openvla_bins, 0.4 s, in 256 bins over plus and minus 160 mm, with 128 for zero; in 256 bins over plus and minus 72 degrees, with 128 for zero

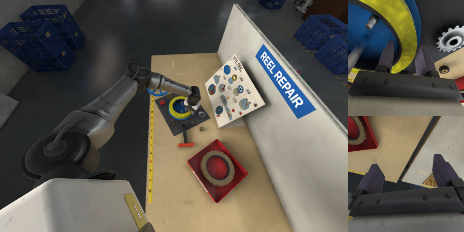R 398 353 237, 0 49 87, 61 69 -39, 94. L 117 -40 825, 0 49 87, 85 46 -26, 42. Head 52 60. Camera 742, 0 -49 -87

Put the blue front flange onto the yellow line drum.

128 128 128 128 128 128 255 124 98 83 128 127 127 115 128 128
